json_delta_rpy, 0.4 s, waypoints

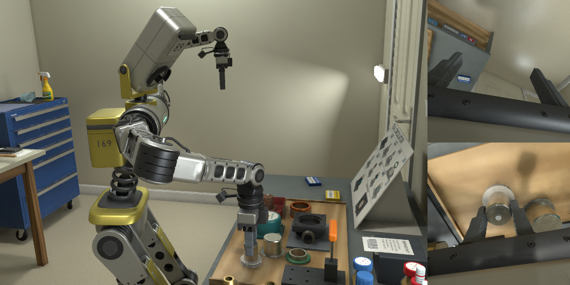R 362 -325 59, 0 0 -100, 27 96 -1, 37. L 311 448 404, 0 0 -100, 0 100 0, 110. Base. Camera 287 -1325 615, -1 97 -25, 100 0 -4

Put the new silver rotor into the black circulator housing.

{"right": {"position": {"x": 3.7, "y": 2.4, "z": 63.7}, "rotation": {"roll": 0.2, "pitch": -0.1, "yaw": 0.0}, "grip": 0.25}, "left": {"position": {"x": -0.1, "y": 0.0, "z": 0.1}}, "base": {"forward": -0.1, "left": -0.1, "turn_left": 0.0}}
